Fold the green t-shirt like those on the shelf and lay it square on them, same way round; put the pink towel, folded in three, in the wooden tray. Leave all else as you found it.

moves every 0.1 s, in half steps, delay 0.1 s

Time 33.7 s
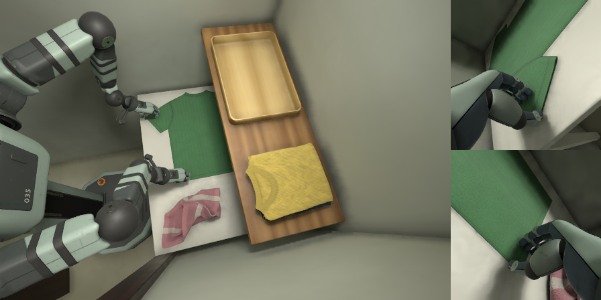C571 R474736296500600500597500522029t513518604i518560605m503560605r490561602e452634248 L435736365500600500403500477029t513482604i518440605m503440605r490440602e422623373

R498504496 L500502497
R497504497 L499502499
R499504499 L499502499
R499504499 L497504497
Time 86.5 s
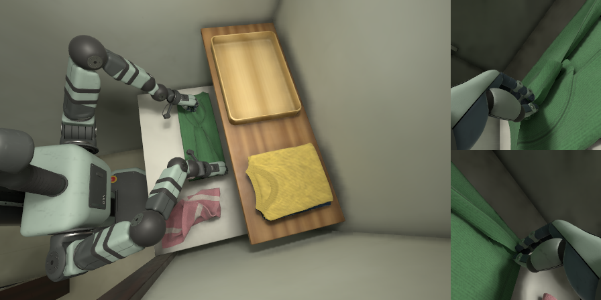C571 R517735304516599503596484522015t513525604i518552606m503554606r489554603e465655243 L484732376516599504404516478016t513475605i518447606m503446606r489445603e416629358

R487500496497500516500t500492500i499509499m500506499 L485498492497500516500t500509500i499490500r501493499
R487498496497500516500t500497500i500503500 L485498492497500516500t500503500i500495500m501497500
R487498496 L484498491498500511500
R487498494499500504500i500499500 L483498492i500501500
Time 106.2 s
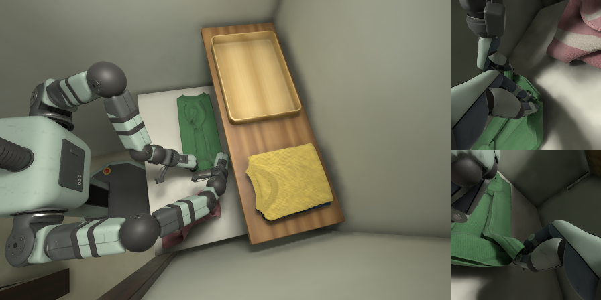C571 R517723312506597524524476594001t511529605i518541605m504545606r489538602e462646242 L487723303510600501401510491000t511468605i514456606m504456605r489462603e434623335

R491480525508498500500 L492480527499494501500
R492484527507498498500 L492482530501494501500
R492486527 L492486530501492501500
R490488529504498498500 L490488532500492500500
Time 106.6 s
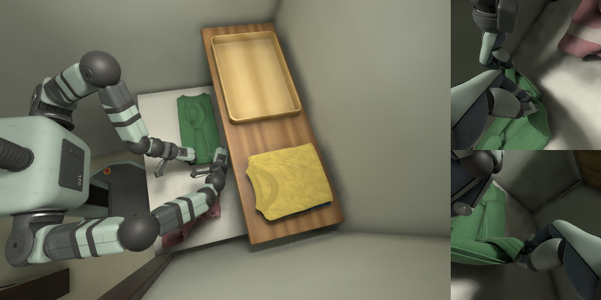C571 R515718318507595529523470593001t511529605i518541605m504545606r489538602e461645243 L485718310508600502401508486000t511468605i514456606m504456605r489462603e431619340

R492488530 L490488532500492500500
R492492530 L490490532500492500500
R492492530 L492492533500492500500
R490492532501500499500 L492492533500492500500
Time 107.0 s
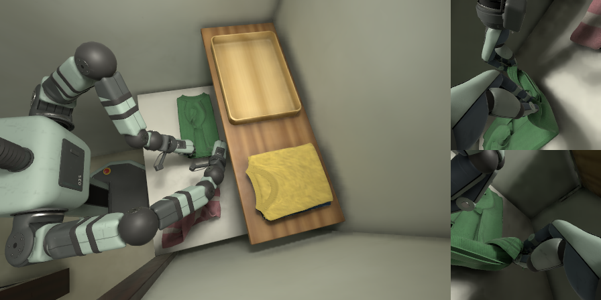C571 R514716325507595531522468592001t511529605i518541605m504545606r489538602e461645247 L483716317508600502402508480000t511468605i514456606m504456605r489462603e429616344

R492494530 L489492533500492500500
R489494530 L490492532500492500500
R490494529503500500500 L492494533500492500500
R492494530 L492496533500494500500
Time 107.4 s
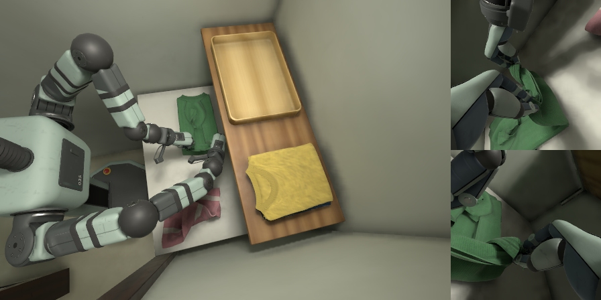C571 R512715332507595532522468592001t511529605i518541605m504545606r489538602e460646251 L482714324508600502404508474000t511468605i514456606m504456605r489462603e427615349

R492498530501498499500 L490496532501494499500
R492496527 L492496527501494499500
R493496523 L493498523500494500500e498504523
R495498517 L494498519
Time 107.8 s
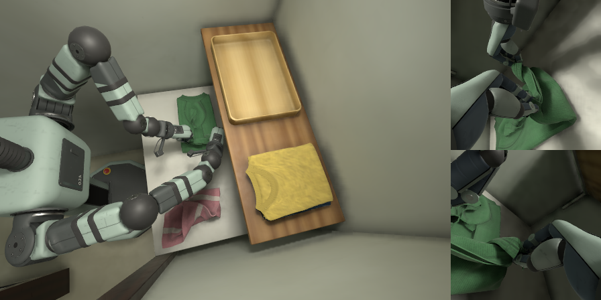C571 R511715338507594532521467592001t511529605i518541605m504545606r489538602e460647254 L481714330508600503405509470000t511468605i514456606m504456605r489462603e425614351

R494500513 L495498512500498500500
L497498506
hold
hold
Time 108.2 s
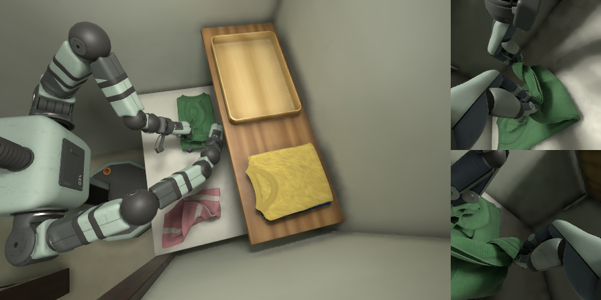C571 R511715341507594532521467592001t511529605i518541605m504545606r489538602e459648256 L480714334508600503406508468000t511468605i514456606m504456605r489462603e425614355

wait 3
L497498497
hold
hold
L497500497
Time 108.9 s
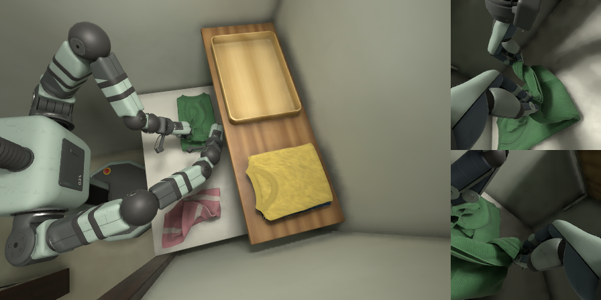C571 R511715341507594532521467592001t511529605i518541605m504545606r489538602e459648256 L480714333508600503406508468000t511468605i514456606m504456605r489462603e425614354

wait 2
L499498499
L500498497
R500498494 B500499502
R501498493501502501500 L500498494 B500499504
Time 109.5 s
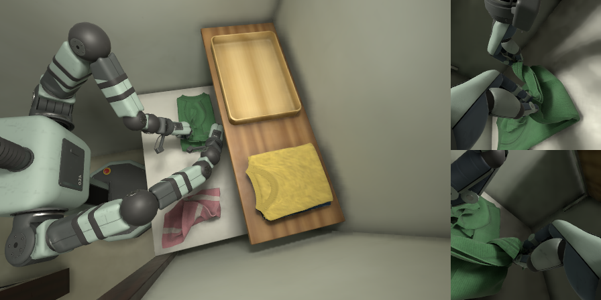C571 R511715341507594533521467592001t511529605i518541605m504545606r489538602e459648256 L480714333508600503406508468000t511468605i514456606m504456605r489462603e425614354

R501498490 L501498493500502500500 B500499505
R501498490500502500500 L502500491500504500500 B500499506
R502498489 L504500493 B500498508
R504498487500504500500 L504498490500502500500 B500497509
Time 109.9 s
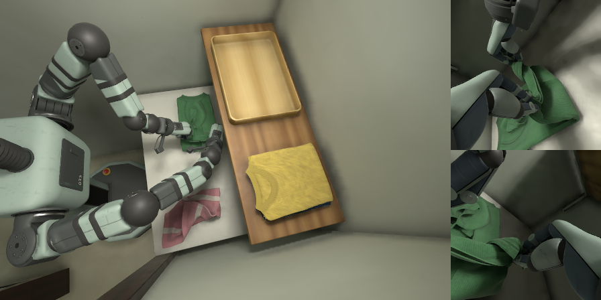C571 R511715341507594533521467592001t511529605i518541605m504545606r489538602e460647256 L480714333508600503406508468000t511468605i514456606m504456605r489462603e424615354

R505498483 L504498487500504500500 B500497510
R507498480501504499500 L505498486500506500500 B500497511
R507498480500506500500 L506500487500506500500 B500497512
R507498480500506500500 L505500486500504500500 B500496514
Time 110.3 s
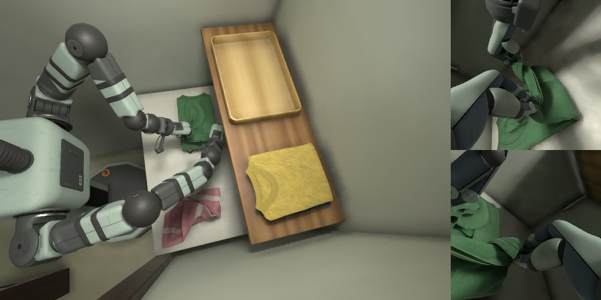C571 R511715340507594533521466592001t511529605i518541605m504545606r489538602e462646256 L480714333508600502406508468000t511468605i514456606m504456605r489462603e423615354

R507498477500506500500 L506498484500506500500 B500496515
R507498474500506500500 L509498481500506500500 B500496516
R510498474500506500500 L509498481500506500500 B500496517
R511500472500508500500 L509498481500508500500 B500495518
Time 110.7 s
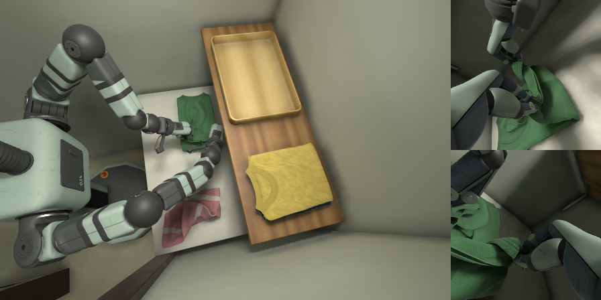C571 R511715341507594533521466592001t511529605i518541605m504545606r489538602e464644255 L480714333507600503406508467000t511468605i514456606m504456605r489462603e420616353

R511498470500508500500 L510498480501508499500 B500495519
R511498470500508500500 L510498477501508499500 B499494520
R511498470500508500500 L510498477500508500500 B499494521
R511498467500508500500 L510498477499508499500 B500494521
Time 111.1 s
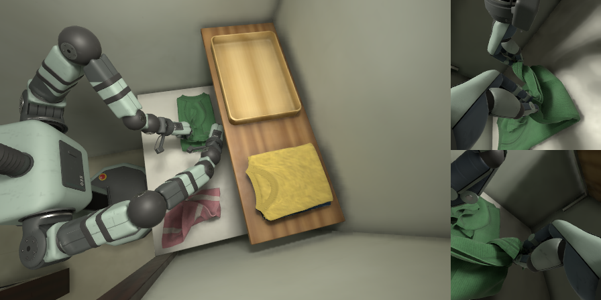C571 R511715341507594533521466592001t511529605i518541605m504545606r489538602e466642255 L480714333508600503406508468000t511468605i514456606m504456605r489462603e418616352

R514498467500508497500 L511500475499508499500 B500494522
R514500467499508499500 L513500477500508500500 B500494523
R514498467500510500500 L511498475500510500500 B500494523
R514496464500510500500 L511498475500510500500 B500494523
